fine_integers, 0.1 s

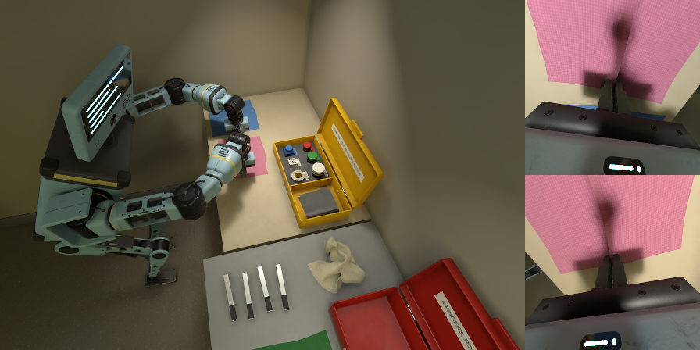R 623 -46 813, 0 1 -100, 99 -11 -1, 4. L 643 175 813, 0 0 -100, -100 8 0, 5. Base. Camera 559 -802 1793, 12 59 -80, 97 -23 -3
62286,-4606,81336,-23350,-20843,-78,440,64339,17464,81333,-21252,23126,48,491,0,0,0

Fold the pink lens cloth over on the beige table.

62257,-4618,81038,-23334,-20830,13,617,64350,17505,81031,-21268,23137,88,501,3,-7,0
